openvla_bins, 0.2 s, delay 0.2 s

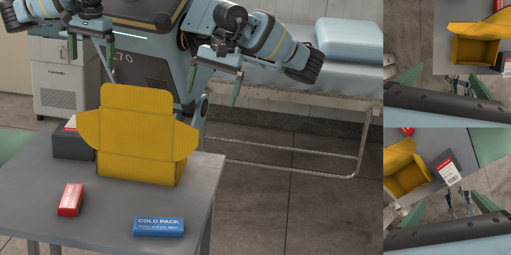R -277 -190 1504, -5 90 44, -90 -24 38, 110. L 50 -85 1419, -22 93 30, -92 -30 24, 110. Base. Camera 762, 5 -90 -44

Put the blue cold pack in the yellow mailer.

128 128 128 128 128 128 255 110 127 123 117 133 128 255 128 128 128
